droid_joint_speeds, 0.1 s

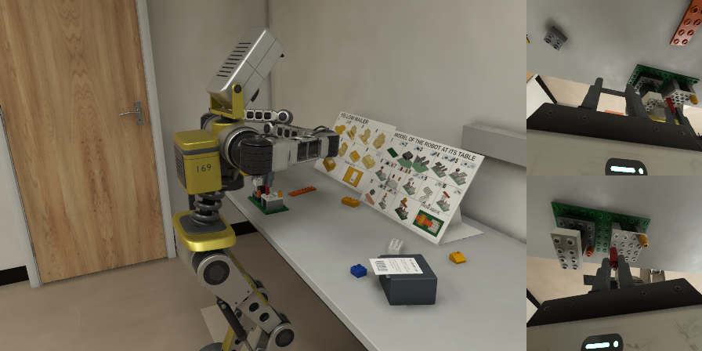R joints 85 -18 -91 88 97 -92 83, 226 152 95, -19 -8 -98, 39 -92 0, 14. L joints 84 73 -87 114 104 -107 43, 302 331 114, -40 0 -91, 2 -100 0, 40. Torso joints 368. Base. Camera -345 -1291 644, 34 89 -32, 93 -37 -4

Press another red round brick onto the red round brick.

[-0.04, 0.03, -0.05, 0.02, -0.03, 0.03, -0.01, 1.00, 0.00, 0.00, 0.00, -0.01, 0.00, 0.00, 0.00, 0.63, -0.002, 0.000, 0.000, 0.00]
